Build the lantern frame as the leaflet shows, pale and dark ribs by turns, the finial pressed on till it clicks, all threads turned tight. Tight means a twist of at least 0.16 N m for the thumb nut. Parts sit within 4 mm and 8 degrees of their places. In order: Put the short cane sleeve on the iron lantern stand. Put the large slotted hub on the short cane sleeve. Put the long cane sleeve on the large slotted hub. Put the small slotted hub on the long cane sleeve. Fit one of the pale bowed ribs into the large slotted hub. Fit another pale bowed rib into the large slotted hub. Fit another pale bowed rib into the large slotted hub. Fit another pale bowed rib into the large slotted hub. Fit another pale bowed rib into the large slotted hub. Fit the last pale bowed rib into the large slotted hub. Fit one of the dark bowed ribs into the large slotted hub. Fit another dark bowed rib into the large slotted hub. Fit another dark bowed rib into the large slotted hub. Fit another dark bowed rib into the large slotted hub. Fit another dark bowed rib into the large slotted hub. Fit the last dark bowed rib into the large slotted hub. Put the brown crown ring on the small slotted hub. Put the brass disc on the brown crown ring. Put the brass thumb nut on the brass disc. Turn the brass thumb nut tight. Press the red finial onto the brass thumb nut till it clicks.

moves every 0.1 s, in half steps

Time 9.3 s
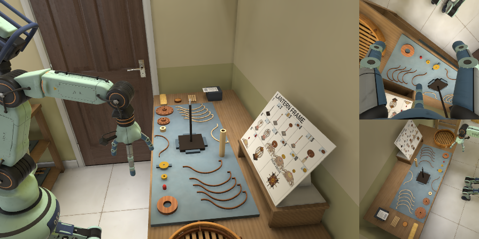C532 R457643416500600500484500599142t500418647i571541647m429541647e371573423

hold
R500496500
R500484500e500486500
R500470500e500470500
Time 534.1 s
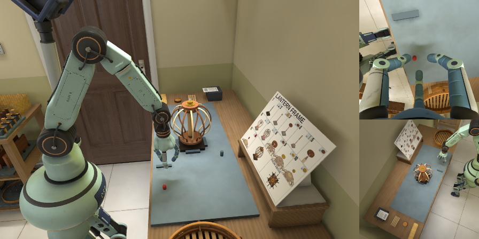C532 R484682448503600502582499443041t500472646i525514646m475514646e435546437

R478560446498518504500
R484544461498512502500
R490526477498506500500
R495512488
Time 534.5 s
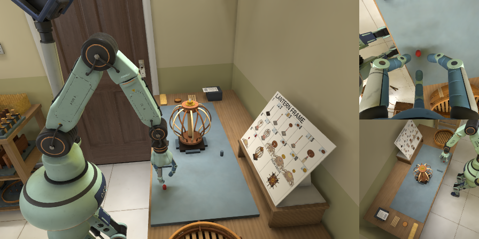C532 R480692439501600501576500435041t500472646i525514646m475514646e442550434

R498504496498502500500
hold
R500500500500500500500
hold
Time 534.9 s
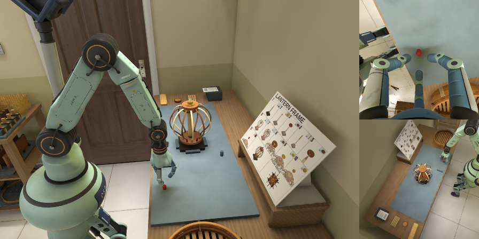C532 R480692439501600500575500434041t500472646i525514646m475514646e442550434

hold
R500518500
R500536500
R498546500500500502500
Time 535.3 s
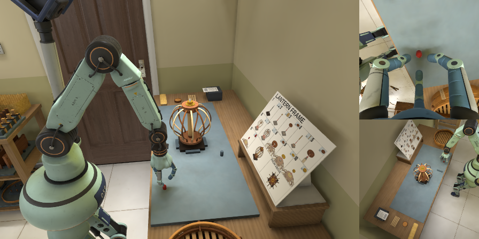C532 R480696438501600500575500434041t500472646i525514646m475514646e446553435

R498546500
R500542500
R500532500
R500518500
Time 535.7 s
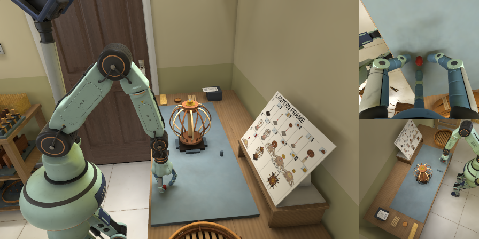C532 R480705438500600500575500434041t500472646i525514646m475514646e452559435

hold
hold
Rt500504500i496498500m504498500
hold
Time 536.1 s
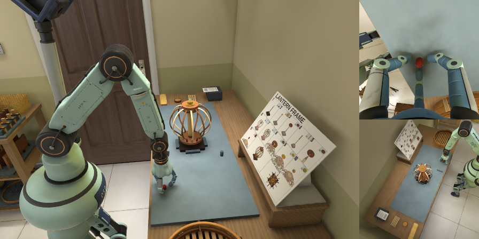C532 R480706438500600500575500434038t500473646i523514647m477514646e453560435

Rt500504500i496498500m504498500
Rt500504500i496498500m504498500
Rt500504500i496498500m504498500
Rt500504500i496497500m504498500
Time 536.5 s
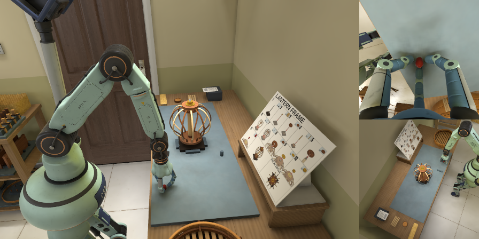C532 R480706438500600500575500434027t500478646i519511647m481511646e453560435

Rt500504500i496497500m504497500
Rt500504500i496497500m504497500
Rt500504500i496498500m504497500
Rt500504500i496498500m504498500
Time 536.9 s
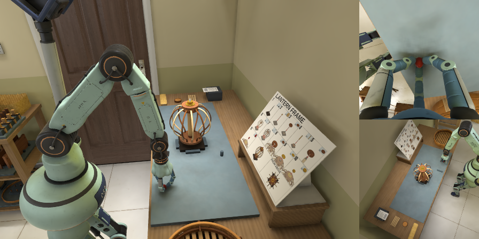C532 R480706438500600500575500434017t500483646i515508647m486508647e453560435

Rt500504500i495498500m504498500
Rt500502500i498499500m502499500
Rt500509496i488493493m512493493
Rt500518489i477486483m523486483
Rt500525484i469482474m531482474
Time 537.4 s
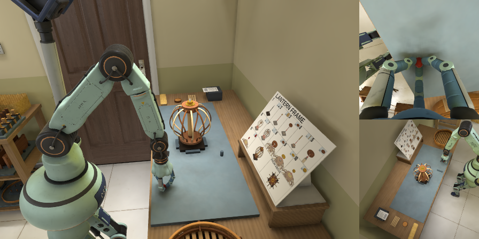C532 R480706438500600500575500434013t500485646i512507647m487507646e453560435

Ri470483476m530483476
Rm529483477
Ri471483477
hold
R500498500
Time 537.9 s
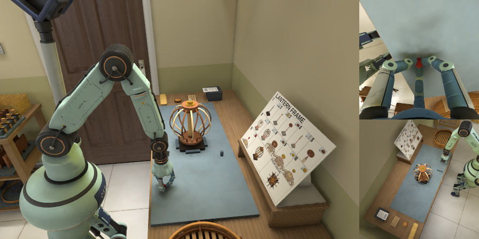C532 R480706438500600500575500434011t500486645i511507646m488507645e453560435

R500482502
R502462504
R506446515500496500500
R511436529500492500500
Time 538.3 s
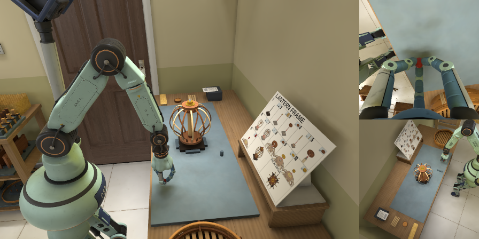C532 R481697441500600500577500436011t500486645i511507646m488507645e448555436

R521428550500486502500
R529428565500482502500
R532428573502482500500
R532428573502482500500
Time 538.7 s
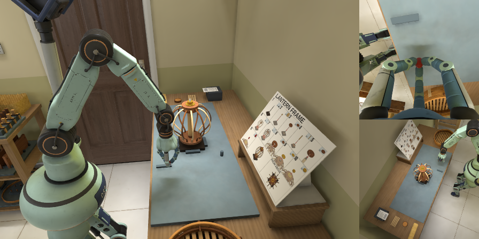C532 R487681455500600501584500446011t500486645i511507646m488507645e438548440

R530428573502482502500
R530428573500484502500
R532428573500484500500
R532428573502484500500
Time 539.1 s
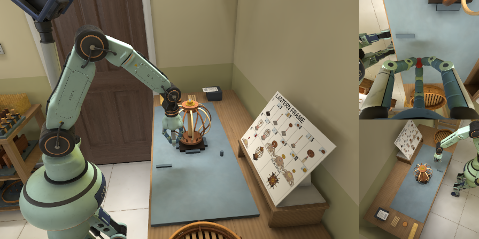C532 R493665471500600501590500457011t500486645i511507646m488507645e433545444

R532428573502486500500
R532430573500488500500
R532428573500488500500
R532428573500488500500
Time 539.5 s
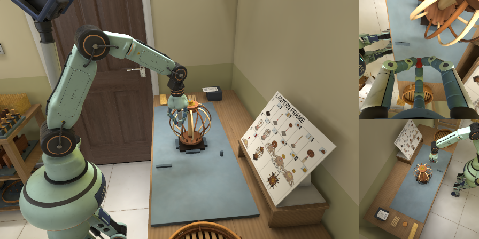C532 R500649487500600501594500466011t500486645i511507646m488507645e432546449

R532430573500488500500
R532430575502488500500i472482477
R534434575502490500500
R536440577500490498500
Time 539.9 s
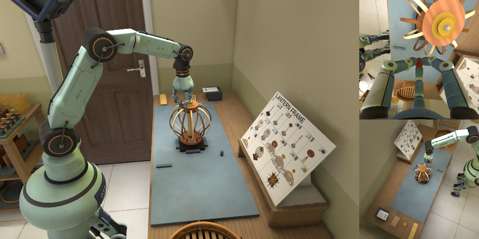C532 R507634503500600501597500474011t500486645i512507646m488507645e435550455

R537456583500490498500
R535472585500492500500
R527490567500494500500
R517500546500494500500
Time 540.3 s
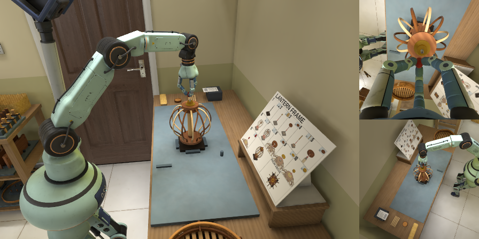C532 R513628519500600500598500480011t500486645i512507646m488507645e442560466

R508502523
R505502510
hold
hold
hold
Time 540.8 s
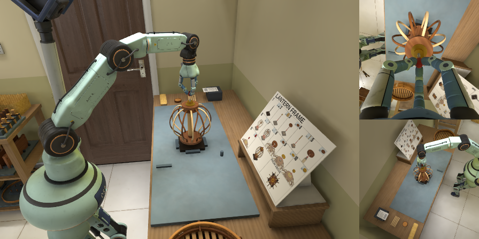C532 R514629521500600500598500481011t500486645i512507646m488507645e444563468

R500512502
R500522502500500502500
R500524502
R500520500
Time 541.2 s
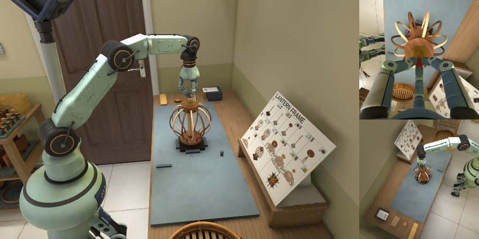C532 R514632522499600500598501481011t500486645i512507646m488507645e445564469

R500516500
R500512500
hold
R500504500
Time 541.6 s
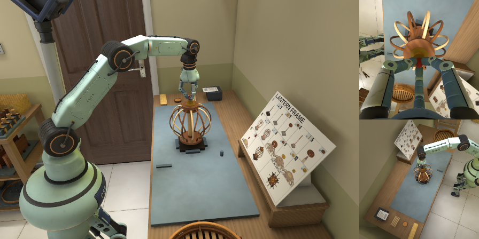C532 R514635522499600500598501481011t500486645i512507646m488507645e445564469

hold
Rm528482477
hold
hold
R500504500
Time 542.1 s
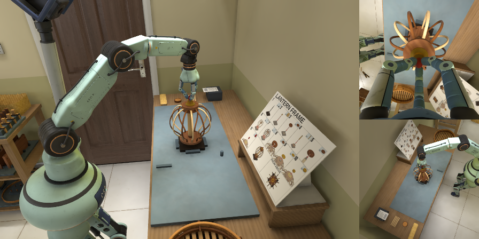C532 R514635522499600500598501481011t500486645i512507646m488507645e445564469

R500510500
R500512502
R500514502
R502518502
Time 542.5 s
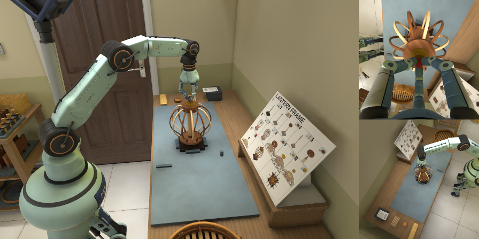C532 R514636522500600501598500481011t500486645i511507645m488507645e445564469

R502522502
hold
R502520502t500523486i471483477m529483477
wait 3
R502516502
R502510502
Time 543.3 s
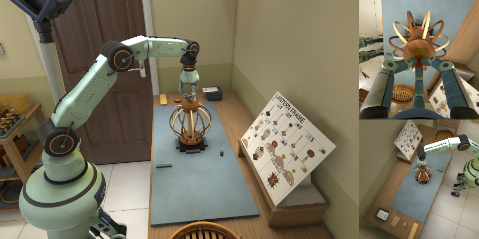C532 R514636522500600501598500481011t500486645i511507645m488507645e445564469

R502506502
R500500502
R500496502
R502494502
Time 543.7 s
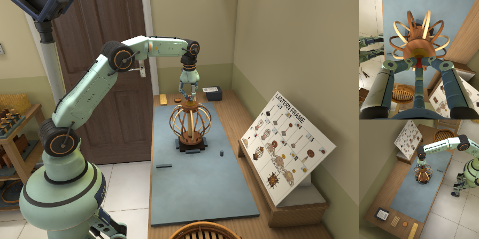C532 R514636522499600500598501481011t500486645i511507645m488507645e445564469

R500492502
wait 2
Rt500512494i484491490m516491490
Rt500501500i499500500m501500500
Rt500498500i502501500m498501500
Rt500496500i503502500m497502500
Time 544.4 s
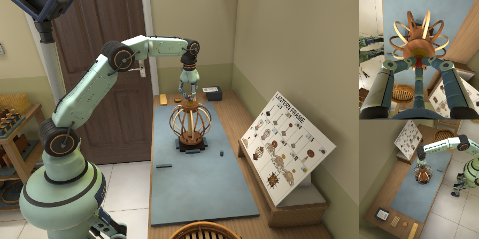C532 R514635522499600500598501481015t500484646i512508646m486508647e445564469

Rt500492499i508504499m493504499
Rt500491500i508504500m492505500
Rt500494501i507503501m494503501
hold
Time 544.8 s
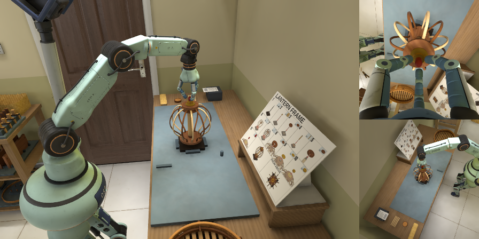C532 R514635522499600500598501481031t500476646i520511646m479512646e445564469

Ri502501501
hold
hold
R500482500
R500462498t500494500i505503500m496503500
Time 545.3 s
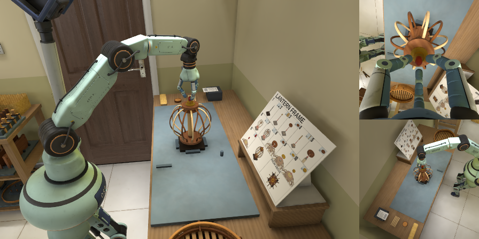C532 R514632522499600500598501481034t500475647i521512647m478512647e445564469

R493444495
R483434488
R459444470498500502500t500487500i512507500m488507500
R437464452496500504500t500487500i512507500m488507500
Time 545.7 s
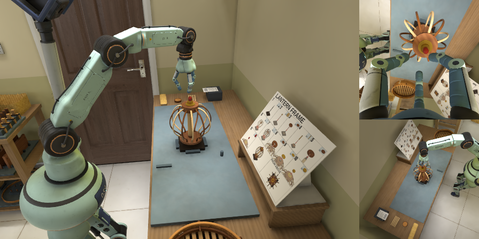C532 R508621517499600500598501481054t500464647i530517647m470517647e441558465

R424476444i510506500
R419484442
R421486442
R430488447500500500500
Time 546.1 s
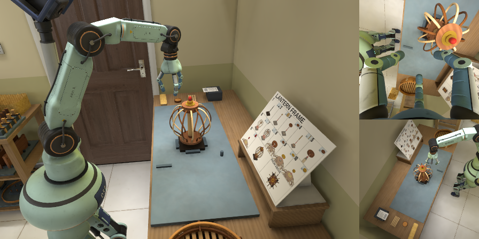C532 R491617505498600499598501481070t500457647i537521647m463522647e425544453

R448492461502500498500
R463494474
R480496486
R493498495
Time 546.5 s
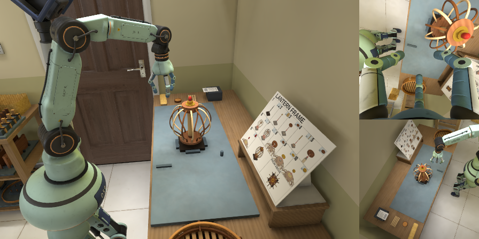C532 R484616500500600500598500481070t500457647i537521647m463522647e417538446

hold
R500500500
hold
hold
